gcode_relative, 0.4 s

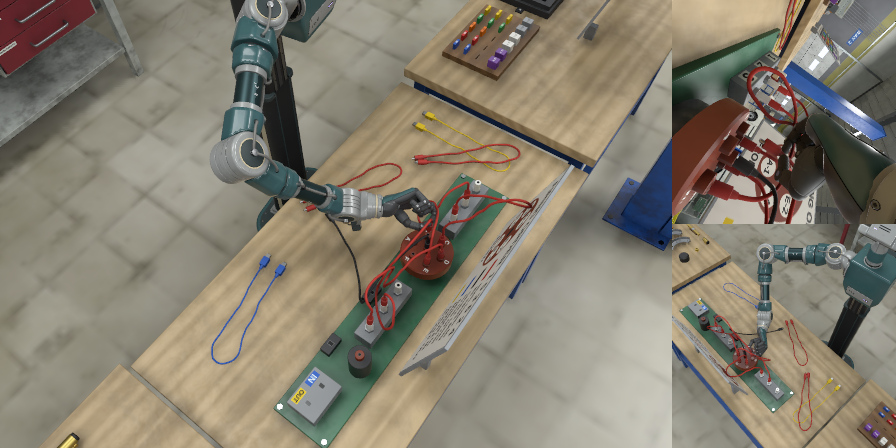R 568 -265 955, 98 -15 -12, 15 99 0, 0, tips 17 37 106, 19 54 108, 7 45 63, -10 43 56, -22 42 51. Base. Camera 782 -1017 2181, -30 44 -85, 87 49 -5

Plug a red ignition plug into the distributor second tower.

G91 G1 X-1.9 Y2.3 Z-8.1 A-1.4 B-2.5 C0.0 S0.0
